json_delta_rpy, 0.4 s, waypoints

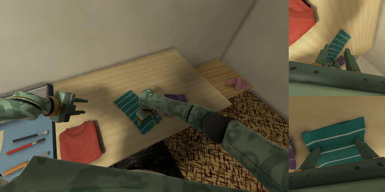R 422 39 798, 0 0 -100, -76 65 0, 90. L 358 324 979, 53 -25 -81, 81 -12 57, 40. Base. Head 8 54. Camera 111 11 1457, 58 8 -81, 14 -99 0

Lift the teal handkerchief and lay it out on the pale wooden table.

{"right": {"position": {"x": 0.4, "y": 0.5, "z": -6.7}, "rotation": {"roll": 0.0, "pitch": 0.1, "yaw": 0.5}}, "base": {"forward": -0.1, "left": 0.1, "turn_left": 0.0}, "head": {"pan": -0.1, "tilt": -0.1}}
